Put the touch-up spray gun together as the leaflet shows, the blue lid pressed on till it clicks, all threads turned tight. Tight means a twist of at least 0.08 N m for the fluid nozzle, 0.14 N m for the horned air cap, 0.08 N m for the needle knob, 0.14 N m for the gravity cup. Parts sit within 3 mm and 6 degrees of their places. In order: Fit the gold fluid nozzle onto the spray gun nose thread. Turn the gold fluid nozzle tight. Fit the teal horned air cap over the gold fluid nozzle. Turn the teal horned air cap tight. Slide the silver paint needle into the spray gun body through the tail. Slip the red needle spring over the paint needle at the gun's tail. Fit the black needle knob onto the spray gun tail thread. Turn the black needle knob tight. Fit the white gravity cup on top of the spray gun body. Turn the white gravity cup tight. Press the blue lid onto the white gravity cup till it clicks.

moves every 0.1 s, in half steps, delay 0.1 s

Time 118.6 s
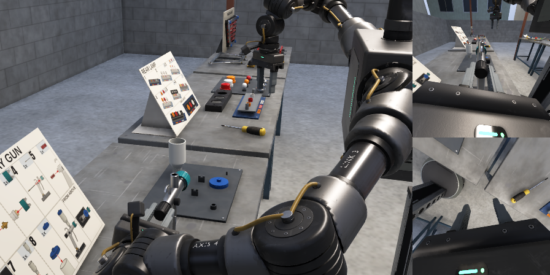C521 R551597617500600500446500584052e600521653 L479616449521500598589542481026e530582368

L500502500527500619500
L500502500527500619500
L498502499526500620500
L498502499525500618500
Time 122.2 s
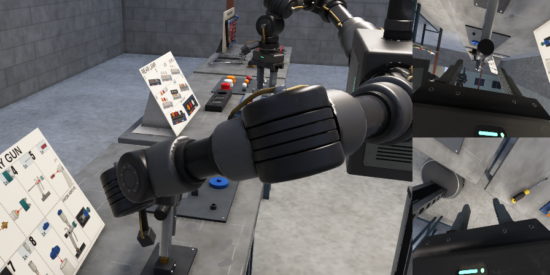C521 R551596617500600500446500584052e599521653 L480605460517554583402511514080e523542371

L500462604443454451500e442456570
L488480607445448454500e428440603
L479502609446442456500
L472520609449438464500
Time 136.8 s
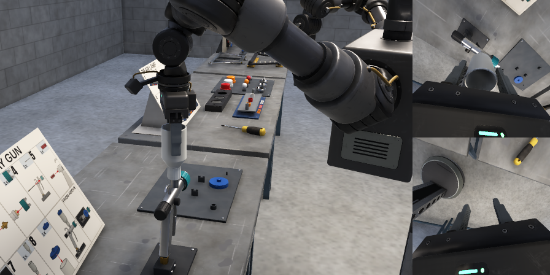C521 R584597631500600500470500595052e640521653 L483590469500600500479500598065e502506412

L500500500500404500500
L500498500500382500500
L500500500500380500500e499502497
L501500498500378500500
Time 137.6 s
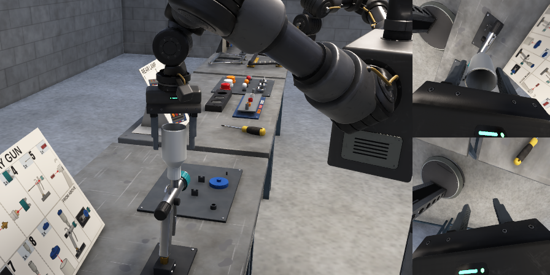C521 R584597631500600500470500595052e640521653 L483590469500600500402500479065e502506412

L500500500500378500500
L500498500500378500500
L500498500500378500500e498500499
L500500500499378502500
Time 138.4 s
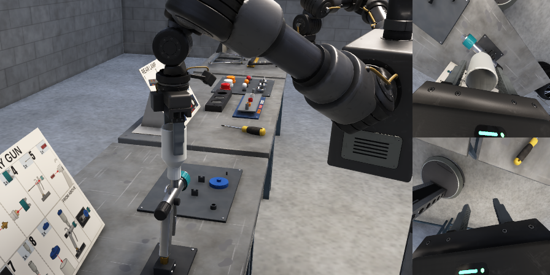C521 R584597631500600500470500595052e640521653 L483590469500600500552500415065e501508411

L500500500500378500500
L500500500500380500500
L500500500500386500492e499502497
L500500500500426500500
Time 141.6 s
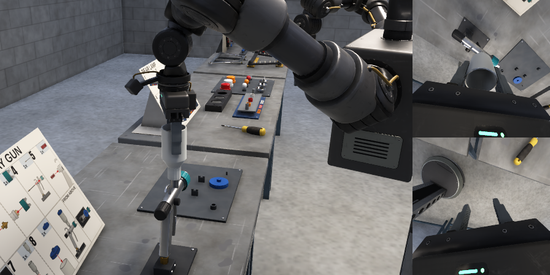C521 R584597631500600500470500595052e640521653 L483590469500600500480500598053e502505412

hold
hold
L500498500500500500512
hold
hold
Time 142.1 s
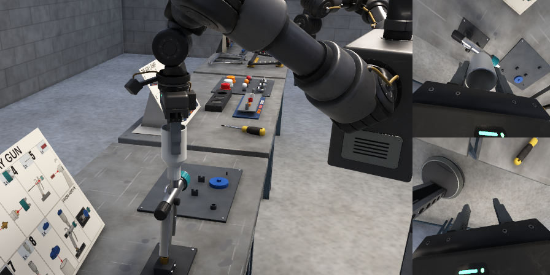C521 R584597631500600500470500595052e640521653 L483590469500600500481500598054e502505412

hold
L500500500500492500500
L500500500500450500500
L501500498500404500500e500500500
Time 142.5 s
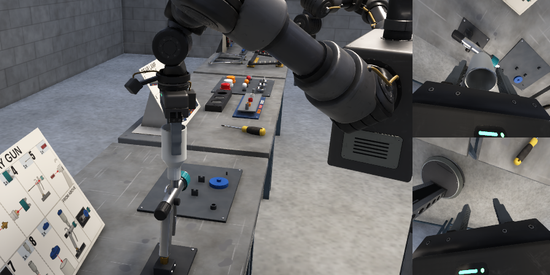C521 R584597631500600500470500595052e640521653 L483590469500600500479500598065e502505412

L501500498500384500500
L500500500500380500500
L500500500500380500500e498504499
L500500500500378500500
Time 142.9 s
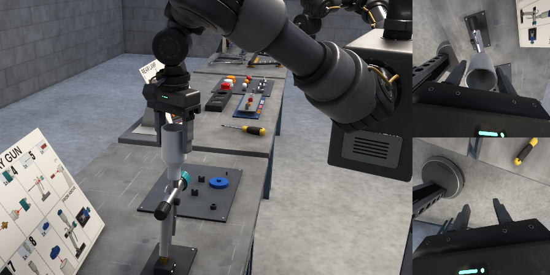C521 R584597631500600500470500595052e640521653 L483590469500600500416500554065e502506412

L500500500500378500500
L500500500500380500500e500502500
L500500500500378500500
L500500500500378500500
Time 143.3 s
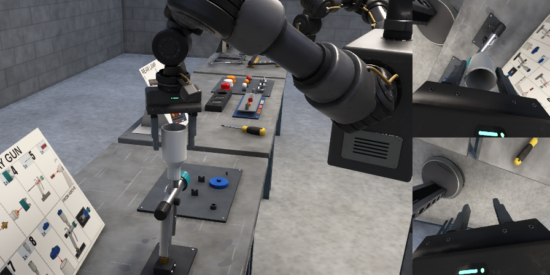C521 R584597631500600500470500595052e640521653 L483590469500600500409500457065e501507411

L500500500500380500500e497502501
L500500500500380500500
L500500500500378500500
L501500498500378500500e499502502
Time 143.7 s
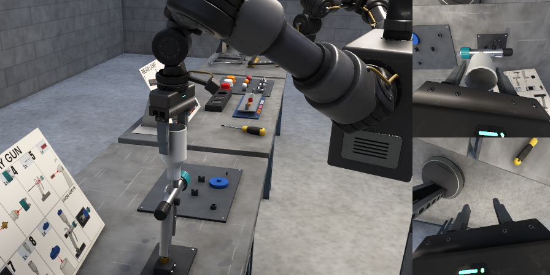C521 R584597631500600500470500595052e640521653 L483590469500600500477500403065e501508411

L500500500500378500500
L502500501500380500500
L502500501500378500500e499502502
L501502498500378500500
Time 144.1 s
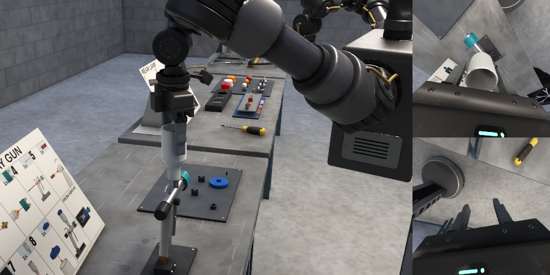C521 R584597631500600500470500595052e640521653 L483590469500600500561501421065e500509411

L500500500500378500500e500500500
L500500500501386498492
L500500500501428498500
L501500498500474500500
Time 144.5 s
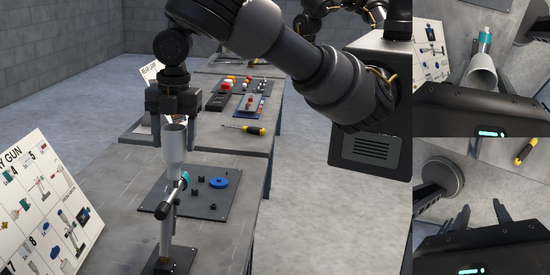C521 R584597631500600500470500595052e640521653 L483590469500600500600500493065e500510411

L500500500500496500492
L500500500500500500492
L500500500500500500492
hold
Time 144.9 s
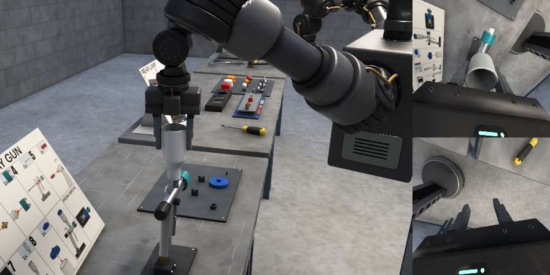C521 R584597631500600500470500595052e640521653 L483590469500600500600500498053e500510411

hold
L500500500500510500500
L500500500500550500500e501494503
L500500500500594500500
L500500500500616500500
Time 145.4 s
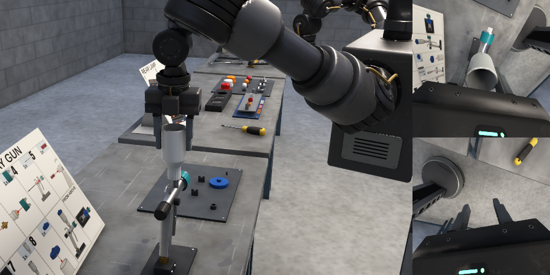C521 R584597631500600500470500595052e640521653 L483590469500600500598500482053e500509411

L500500500500622500500e504494501
L500500500500620500500
L500498500500622500500
L500498500500622500500e504494501
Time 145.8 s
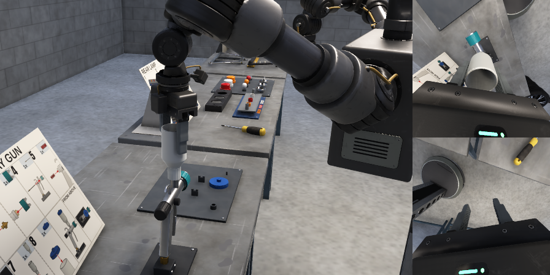C521 R584597631500600500470500595052e640521653 L483590469500600500540500408053e500509411

L500498500500622500500
L500498500500620500500
L500498500500622500500e502496501
L501498498500622500500
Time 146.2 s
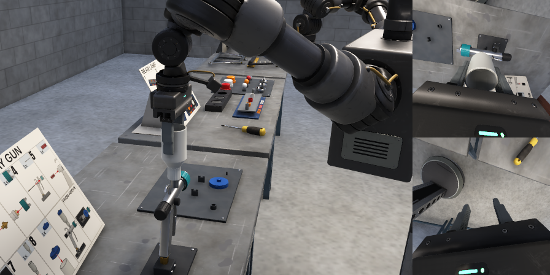C521 R584597631500600500470500595052e640521653 L483590469500600500453500412053e501508411

L501498498500624500500e504492501
L501498498500622500500
L501498498500622500500
L501498498500620500500e504494501
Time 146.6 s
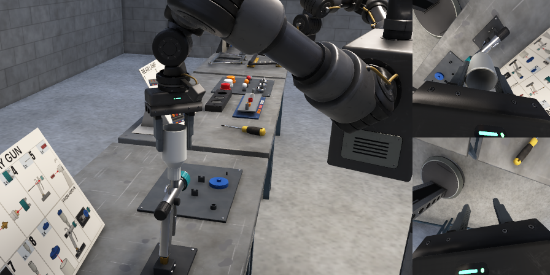C521 R584597631500600500470500595052e640521653 L483590469500600500404500472053e501507412

L499498497500622500500
L499498497500622500500
L499498497500622500500e504494501
L498498499500620500500
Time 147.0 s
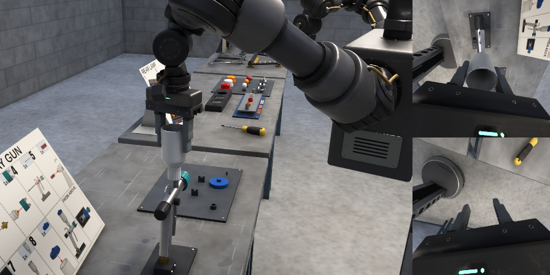C521 R584597631500600500470500595052e640521653 L483590469500600500425500566053e502506412

L498498499500612500500
L498498499500572500500e504494501
L498498499500526500500
hold
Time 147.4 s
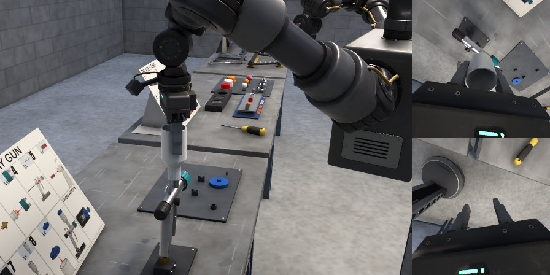C521 R584597631500600500470500595052e640521653 L483590469500600500479500598053e502505412

hold
L498498499500500500512
hold
hold
hold
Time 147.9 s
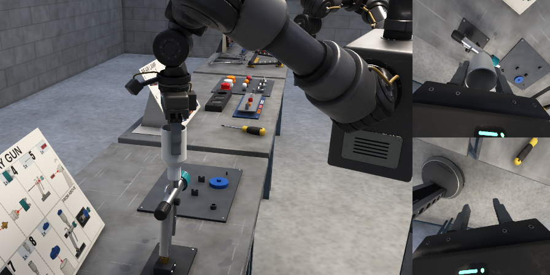C521 R584597631500600500470500595052e640521653 L483590469500600500481500598064e502505412

L500500500500490500500
L500500500500450500500
L500500500500406500500
L500500500500384500500e501502498
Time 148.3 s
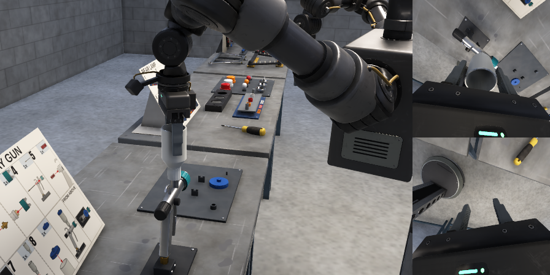C521 R584597631500600500470500595052e640521653 L483590469500600500458500591065e502506412

L501500498500378500500
L503500499500378500500
L502500501500378500500e498502499
L500500500500378500500
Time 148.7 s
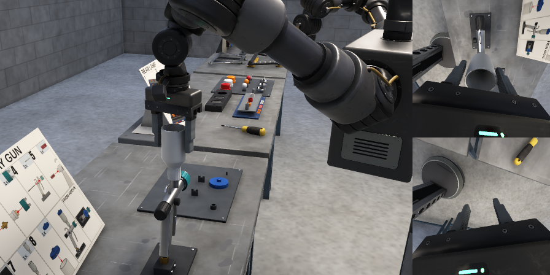C521 R584597631500600500470500595052e640521653 L483590469500600500403500523065e502507412

L500500500500378500500
L500502500500376500500e498504499
L500500500500380500500
L500498500500380500500
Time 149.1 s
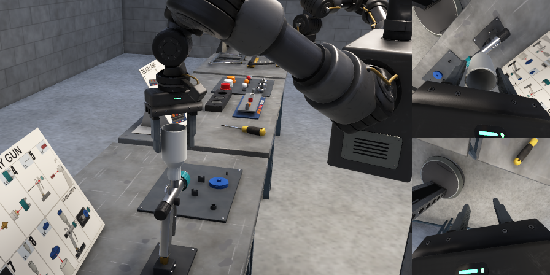C521 R584597631500600500470500595052e640521653 L483590469500600500422500438065e501508411

L500500500500380500500e498500499
L500500500500378500500
L500500500500378500500
L501500498500376500500e500504500
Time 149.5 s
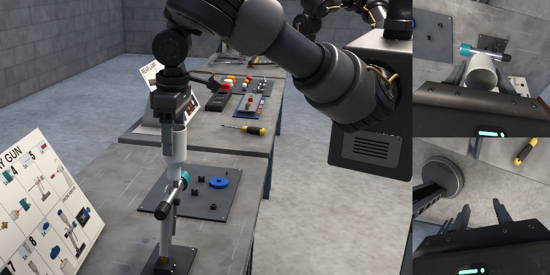C521 R584597631500600500470500595052e640521653 L483590469500600500499500400065e500509411

L500500500500380500500
L502500501500380500500
L500500500500378500500e497502501
L500502500500380500500
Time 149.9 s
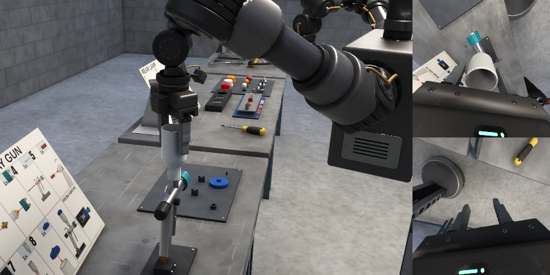C521 R584597631500600500470500595052e640521653 L483590469500600500578500437065e500509411

L500500500500386500492
L501500498500428500500e500500500
L500500500500474500500
hold
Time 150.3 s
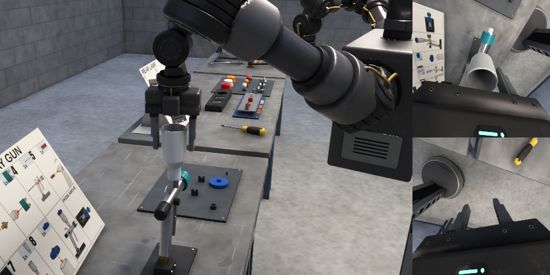C521 R584597631500600500470500595052e640521653 L483590469499600500600501497065e500509411

hold
L500498500500500500492
L500498500500500500492
L500498500500500500492
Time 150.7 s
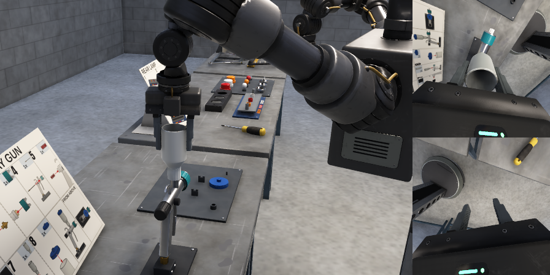C521 R584597631500600500470500595052e640521653 L483590469500600500600500498054e500509411

hold
hold
L500498500500508500500
L500498500500550500500
L500498500500596500500e503496503
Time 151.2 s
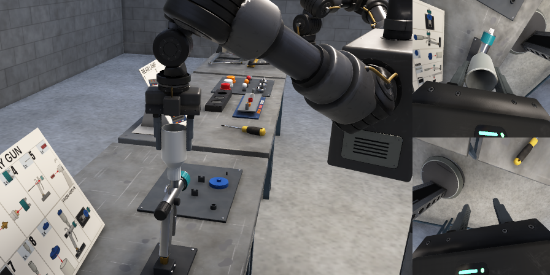C521 R584597631500600500470500595052e640521653 L483590469500600500600500491054e500509411

L500498500500616500500
L500498500500620500500
L500498500500622500500e504494501
L498498499500622500500
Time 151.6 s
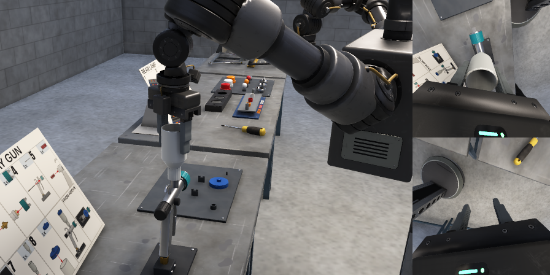C521 R584597631500600500470500595052e640521653 L483590469500600500559500419054e500509411

L498498499500622500500
L498498499500622500500e503494503
L498498499500622500500
L498498499500622500500
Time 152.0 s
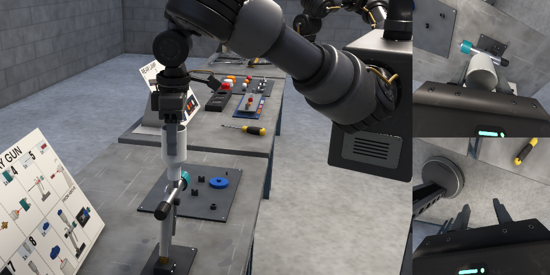C521 R584597631500600500470500595052e640521653 L483590469500600500473500404054e501508411

L498498499500620500500e503492503
L500498500500622500500
L500498500500620500500
L500498500500620500500e504494501
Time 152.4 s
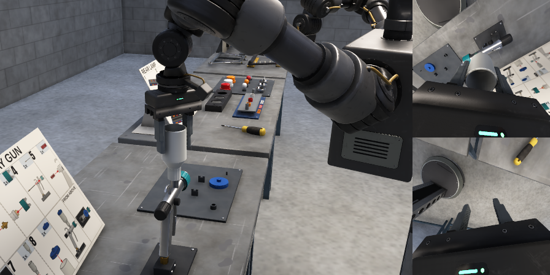C521 R584597631500600500470500595052e640521653 L483591469500600500408500461054e501507411

L500498500500622500500
L500498500500624500500
L500498500500622500500e504494501
L500498500500620500500
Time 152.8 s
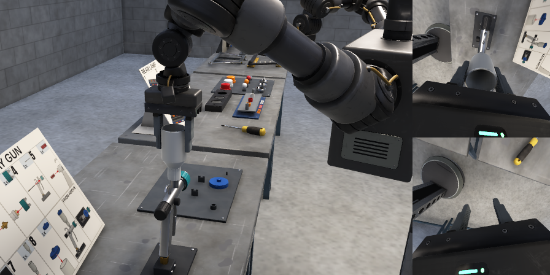C521 R584597631500600500470500595052e640521653 L483591469500600500412500548054e502506412

L500498500500620500500
L500498500500614500500e504494501
L500498500500574500500
L500498500500530500500
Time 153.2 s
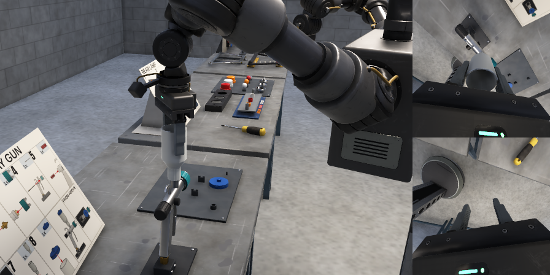C521 R584597631500600500470500595052e640521653 L483590469500600500474500596054e502506412

L500498500500510500500
hold
L500498500500504500511
hold
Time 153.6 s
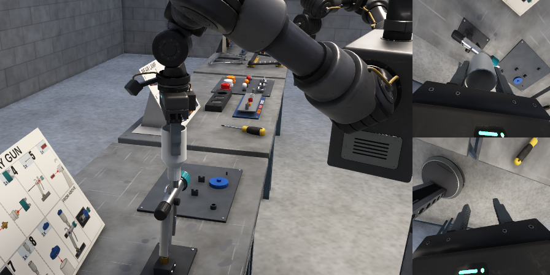C521 R584597631500600500470500595052e640521653 L483590469500600500479500598054e502506412

hold
hold
hold
L502492501
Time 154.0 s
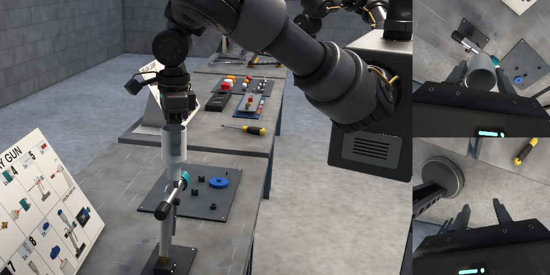C521 R584597631500600500470500595052e640521653 L483590469500600500481500598065e502505412

L502480501
L500462500
L501446498
L502438501
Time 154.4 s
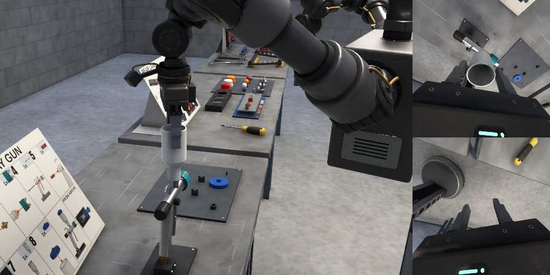C521 R584597631500600500470500595052e640521653 L483583469500600500481500598065e505502412

L505438508
L517444536e518458532
L528454564e513454552
L535482585e497468567
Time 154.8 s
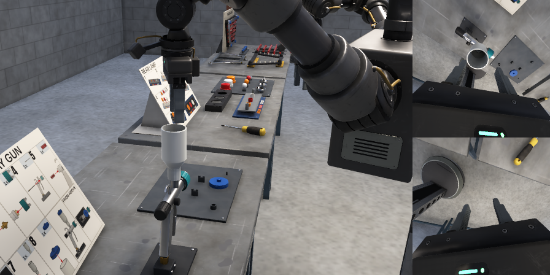C521 R584596630500600500470500595052e640521653 L485572474500600500481500598065e508496415

L537514595500500500492e481486574
L535544596e469500583
L530564592e463512589
L529576590e459522594
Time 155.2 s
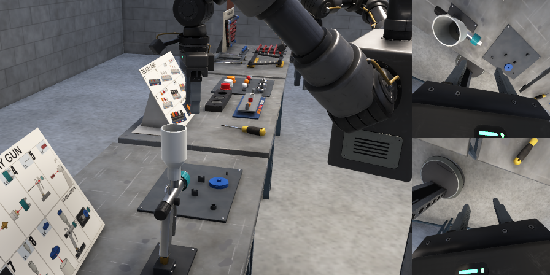C521 R584597631500600500470500595052e640521653 L493576494499600499481501598057e505492431

L527578589503500499492e462530597
L528582587
L525586582502500501492
L522590579
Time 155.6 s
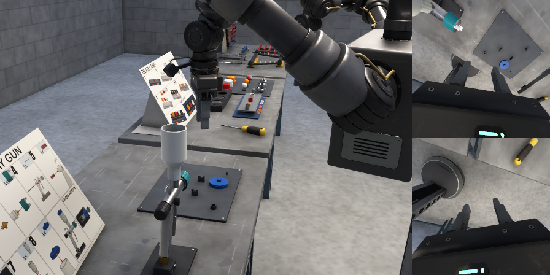C521 R584597631500600500470500595052e640521653 L500595515500600499481501598041e496500457

L521592576502500501495
L520594578
L521594576e492564597
L520592573e499564594
